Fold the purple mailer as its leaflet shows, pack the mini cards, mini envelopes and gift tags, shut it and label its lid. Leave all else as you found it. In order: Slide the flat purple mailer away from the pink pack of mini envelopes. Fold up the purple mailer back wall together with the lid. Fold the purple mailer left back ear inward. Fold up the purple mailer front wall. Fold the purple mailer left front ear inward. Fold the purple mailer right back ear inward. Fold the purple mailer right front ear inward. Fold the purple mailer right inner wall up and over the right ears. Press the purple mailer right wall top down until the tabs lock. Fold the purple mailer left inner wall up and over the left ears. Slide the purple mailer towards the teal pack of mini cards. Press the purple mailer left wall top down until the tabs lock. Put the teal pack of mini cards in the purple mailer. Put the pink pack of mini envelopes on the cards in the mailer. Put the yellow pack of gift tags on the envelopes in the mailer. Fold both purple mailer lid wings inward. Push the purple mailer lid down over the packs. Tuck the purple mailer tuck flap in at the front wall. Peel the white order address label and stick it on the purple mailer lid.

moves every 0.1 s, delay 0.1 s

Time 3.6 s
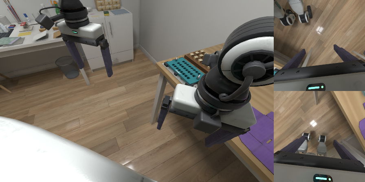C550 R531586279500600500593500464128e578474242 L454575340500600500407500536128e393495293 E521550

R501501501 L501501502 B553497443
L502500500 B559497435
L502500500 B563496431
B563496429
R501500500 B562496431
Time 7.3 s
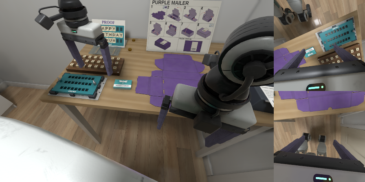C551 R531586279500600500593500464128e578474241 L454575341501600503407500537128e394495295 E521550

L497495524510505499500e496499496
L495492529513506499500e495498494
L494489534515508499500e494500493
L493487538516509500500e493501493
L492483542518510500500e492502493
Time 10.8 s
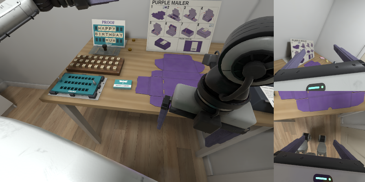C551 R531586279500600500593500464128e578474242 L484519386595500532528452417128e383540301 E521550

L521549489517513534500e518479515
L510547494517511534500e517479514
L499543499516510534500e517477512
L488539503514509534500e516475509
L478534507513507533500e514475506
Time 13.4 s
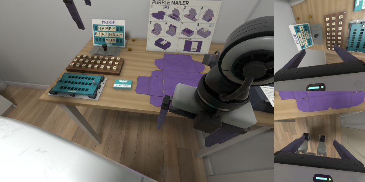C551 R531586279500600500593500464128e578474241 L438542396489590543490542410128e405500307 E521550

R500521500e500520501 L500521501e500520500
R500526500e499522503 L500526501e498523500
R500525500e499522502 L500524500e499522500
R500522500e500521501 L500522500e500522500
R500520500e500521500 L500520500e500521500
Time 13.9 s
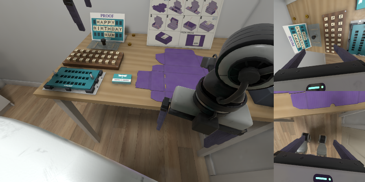C551 R531588279500600500593500464128e578473242 L438543396489590543491542410128e404500307 E521550

R500520500e500520499 L500521500e500520500
R500516500e501519497 L500516500e501519500
R500509500e502514496 L501508500e502513500
hold
hold
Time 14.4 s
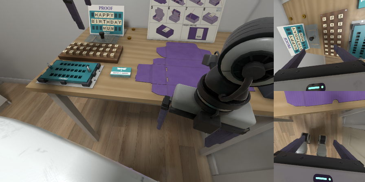C551 R531586279500600500593500464128e578474242 L438542397489590543490542410128e405500307 E521550

R500500500
hold
hold
R500500500 E488496
E465488
E441481
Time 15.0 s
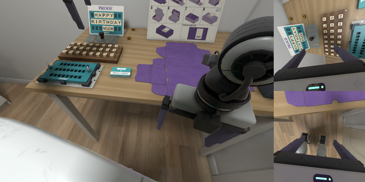C550 R531586279500600500594500465128e578474242 L436542396489590543491542410128e404500306 E521549

E433478
E447483
hold
hold
hold
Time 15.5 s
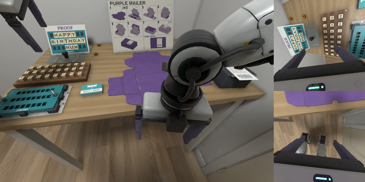C545 R516588286500600500600500492128e572476263 L393544372477590538516542411128e387502277 E505544

hold
hold
hold
R502494504500500500460 L505502499500500500460
R505485510500500500460 L512505499500500500460
R510475518500500500460 L523509499500500499460
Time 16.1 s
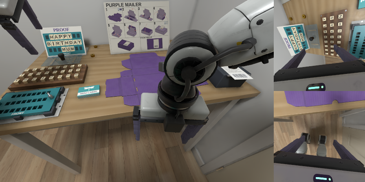C545 R515587287500600500600500494128e573476264 L392544370477590538518542411128e386502275 E504544

R514469526501499500500e526508499 L531512498500501498460
R518472534502498500460e525511502 L535514498500501498460
R521479540504498500460 L536514498499501498460
R523486546506497500460 L537514498499501498460
R524490549507496500460e511509504 L537514498500501497460
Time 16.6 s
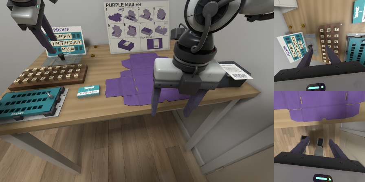C545 R523573302499600503600501496088e584480263 L408550369479590538518541411049e389502278 E504544

R524493549507496500460e513513508 L537514498500501497470
R524493549507496500460e515518511 L536514498499501498500
R525494550507496500460 L537514498499501498500
R525494550508496500460 L537515498499501498500
R524497549508496500460e510519512 L536514498500502497500e514498509
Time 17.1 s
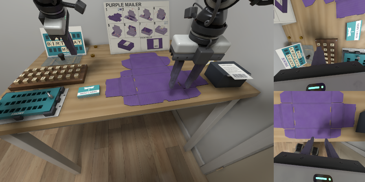C545 R537568329498599515600502504048e592488268 L428558368484591537518540410000e395502283 E504544

R525500549507496500460e508521514 L537514498
R525504549506496500479 L536514498500501498500
R524506549506497500500 L536514497499501498500
R523507550507497500500e500524517 L536514497499501497500
R523507550507496500500 L537514498500501497500
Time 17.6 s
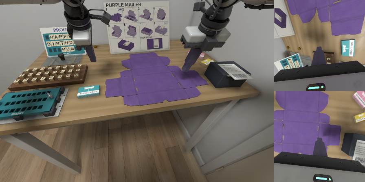C545 R550569356496597526599501511000e594499276 L448566367488592537518539410000e404502289 E504544

R524508549507496500500 L537514498500501498500
R521508547506497500500 L534515498499502498500
R517513538505498500500 L527518500
R510517529504498500500 L518521502500500498500
R505515518503499500500 L509518502
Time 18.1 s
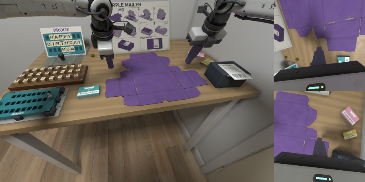C545 R563575380494594534599500517000e590512286 L467574366492593536517537409000e414505295 E504544

R500512508 L503513502
R499506502 L500507501
hold
hold
hold
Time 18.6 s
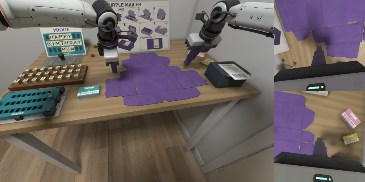C545 R564580385493593536598500518000e589516288 L469580367493593537518537409000e415507296 E504544

hold
R499505501 L499505501
R498510502 L499510501
R497514501 L500514501
R497513498 L502514499
R495509494 L506509496
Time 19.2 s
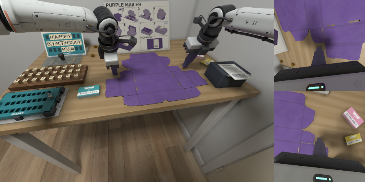C545 R563584385494593537598500518000e588518288 L469585367493593537518537409000e415509297 E504544

R494505489 L509504492
R496501482 L511502484e503493498
R499501476 L511502476
R502501470e522487481 L508502470
R503501467e523487479 L505502466
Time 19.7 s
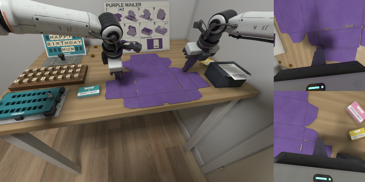C545 R562586377494593537598499518000e595515284 L473586360492592538518538409000e416507296 E504544

R501501465e522490479 L504502464
R500501466e522497480 L503502464
R499501467e522502481 L501502465
R495501468 L498502467
R488501474 L491502473
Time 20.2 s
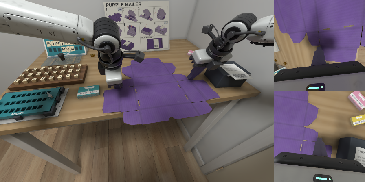C545 R563586359494592538598499518000e607511273 L474586342493592538518539409000e412502293 E504544

R481501481 L483502481
R479501490 L481502489
R481501495499499501500 L484502495
R488501498 L490502498
R493501500
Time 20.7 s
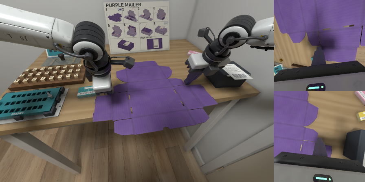C545 R555586352494593537598499518000e608509271 L467586335493593537518538409000e403502288 E504544

hold
hold
R499500502 L498500503
R501497503500500501500 L496497506500501500500
R502489503501501501500 L494489510500501499500
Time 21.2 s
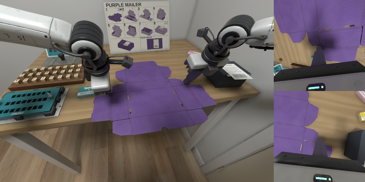C545 R555586351494593537598500518000e608509271 L466586336493593537518537409000e402502288 E504544

R499481498503501501540 L493483512500501496500
R487481487506501501540 L495488514500500490500
R474485477508500501540 L498495515499500485500e473513489
R467491468506500501540 L499500515499500481500e471519488
R466496463502500500540e493484496 L500502515499499479500e471523487
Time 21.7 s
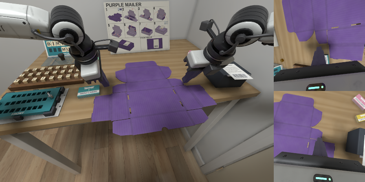C545 R548578345492589545599500517001e610505267 L464581343510593536523533408000e393505284 E504544

R465498460500500500540e488482499 L501503516500499479500
R466499460500500500540 L501503515500499479500
R467500460500500500540 L501502515499499479500
R467501461500500501540 L501502515499499479500
R467507466504500502536 L500501515500499479500
